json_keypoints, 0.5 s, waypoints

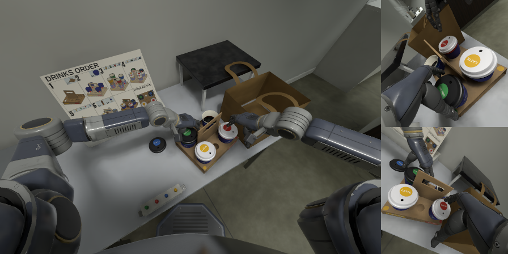R 417 -199 202, 0 0 -100, 88 47 0, 96, tips 15 -12 123, 24 106 124, 7 106 125, -10 40 66, -21 39 60. L 466 11 122, 0 1 -100, -51 86 0, 96, tips 15 13 123, 24 -106 124, 6 -106 125, -10 -41 64, -22 -40 58. Base. Head 0 56. Camera 105 -1 721, 56 0 -83, 0 -100 0
{"right": {"points": [417.2, -199.1, 322.1, 366.0, -226.2, 202.1, 468.4, -171.7, 202.1], "thumb": [15.2, -11.9, 122.6], "index": [23.9, 105.6, 124.4], "middle": [6.7, 106.2, 124.9], "ring": [-9.5, 40.2, 65.9], "little": [-21.0, 38.7, 59.7]}, "left": {"points": [466.3, 10.6, 241.9, 437.1, 61.3, 122.1, 495.9, -38.7, 121.7], "thumb": [15.1, 12.8, 122.8], "index": [24.3, -105.7, 124.3], "middle": [5.7, -106.2, 125.1], "ring": [-9.9, -41.1, 64.2], "little": [-22.1, -40.3, 57.6]}, "base": [0.0, 0.0, 0.000], "head": [0.000, 0.977]}

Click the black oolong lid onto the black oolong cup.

{"right": {"points": [417.3, -198.5, 322.1, 366.1, -225.6, 202.0, 468.5, -171.1, 202.1], "thumb": [14.0, -10.8, 122.9], "index": [23.9, 105.4, 124.5], "ring": [-9.6, 40.3, 65.7], "little": [-20.8, 38.9, 59.7]}, "left": {"points": [466.2, 12.8, 270.0, 436.6, 62.9, 150.1, 495.5, -37.1, 149.9], "thumb": [15.1, 11.9, 122.8], "middle": [6.7, -106.3, 125.1], "ring": [-9.9, -40.1, 65.8], "little": [-21.5, -39.3, 59.1]}, "base": [-0.1, 0.0, 0.000]}
